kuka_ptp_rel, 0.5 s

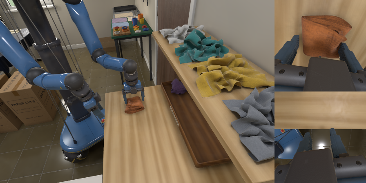R joints -24 27 81 11 -97 -45, 561 50 104, 8 25 -97, 95 -31 0, 44. L joints 7 18 86 2 -101 -33, 552 266 49, 6 -3 -100, -44 -90 0, 94. Torso joints 682. Base. Camera 1118 -66 668, -64 41 -65, 59 80 -8

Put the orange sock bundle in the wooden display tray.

L: PTP_REL {A1 -0.34, A2 0.17, A3 -2.43, A4 -0.25, A5 1.82, A6 -1.12}
